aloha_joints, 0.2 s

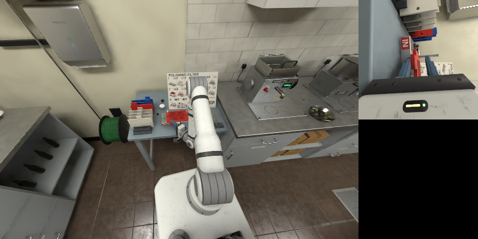R joints 9 67 132 -37 -102 81, 552 55 905, 89 46 -7, 8 0 100, 35. Torso joints 594. Base. Camera -1 132 1620, 62 -15 -77, -23 -97 0
[0.160, 1.177, 2.301, -0.652, -1.774, 1.409, 0.31, 0.594, 0.000, 0.000, 0.000]

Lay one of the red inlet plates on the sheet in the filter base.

[0.159, 1.148, 2.401, -0.659, -1.819, 1.368, 0.17, 0.594, 0.000, 0.000, 0.000]
